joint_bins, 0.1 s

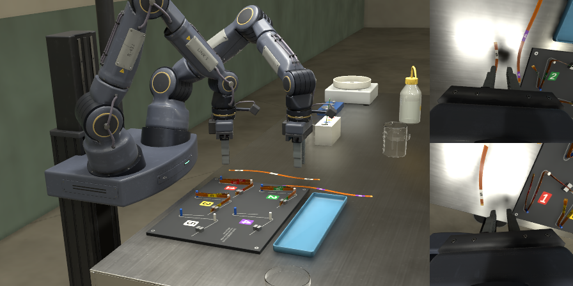R joints -49 39 -11 115 -14 41 28, 332 10 905, 0 -1 -100, 38 -92 1, 23. L joints -5 55 24 78 -42 65 46, 540 45 906, 0 -1 -100, 2 -100 1, 23. Torso joints 517. Base. Camera 1001 -1479 1454, -41 86 -29, 91 41 -4

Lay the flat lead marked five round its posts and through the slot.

124 136 128 120 131 129 137 53 130 129 127 127 128 127 126 54 128 128 128 128
